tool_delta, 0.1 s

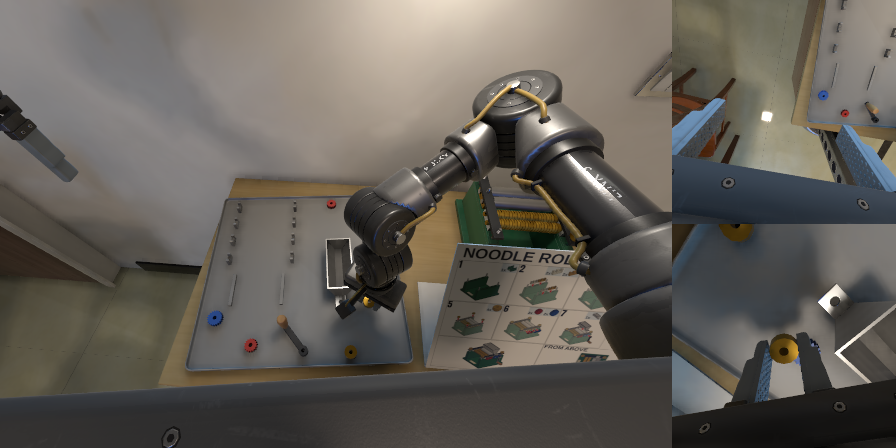R 75 618 211, 0 100 0, -85 0 52, 26. L -420 273 277, 0 100 0, 99 0 -12, 110. Base. Head -3 56. Camera 669, 0 83 56, 100 0 0

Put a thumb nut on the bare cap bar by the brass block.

R456503477500500524475 L500501500 B500500500
